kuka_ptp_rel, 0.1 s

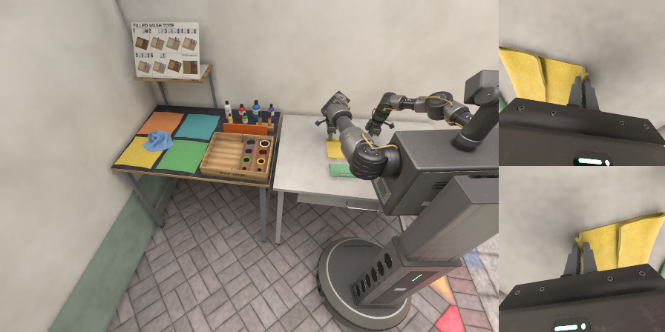R joints 86 -7 -123 43 -59 26 65, 625 -31 809, -5 13 -99, -99 12 7, 7. L joints 86 7 -125 42 -61 31 36, 650 191 809, -8 -11 -99, 99 -12 -7, 4. Torso joints 733. Base. Camera -506 628 1855, 67 5 -74, 1 -100 -6

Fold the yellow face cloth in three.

R: PTP_REL {A1 0.96, A2 1.44, A3 1.83, A4 4.08, A5 -0.58, A6 -2.83, A7 1.73}
R: GRIP(2.5)
L: PTP_REL {A1 0.97, A2 1.91, A3 1.80, A4 3.97, A5 -0.44, A6 -2.32, A7 1.31}
L: GRIP(1.9)
